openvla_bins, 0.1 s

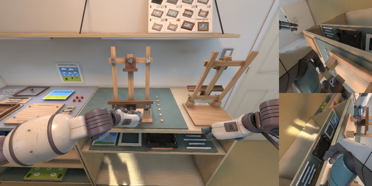R 385 202 522, 43 46 77, -89 11 44, 78, tips 21 9 153, 34 107 155, 9 107 154. L -48 104 632, 0 -27 96, -93 -35 -10, 14, tips 24 -34 133, 26 -83 135, 9 -54 92. Base. Head 0 30. Camera 1392, 0 -87 -50

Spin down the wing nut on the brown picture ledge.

128 128 128 128 128 128 168 128 128 128 128 128 128 128 128 128 128 129 124 128 128 128 31 128 128 128 128 128 128 128 128 128 128 128 128 128 128
